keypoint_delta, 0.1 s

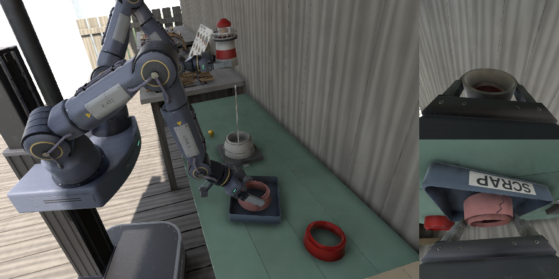R 85 607 650, 73 67 15, -20 0 98, 103. L 53 305 1140, 100 -1 -9, 9 0 100, 96. Base. Camera 661, -5 52 85, 99 10 0

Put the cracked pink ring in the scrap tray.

R500510500499500505501500495 L500500500499498490500499510 B500500500
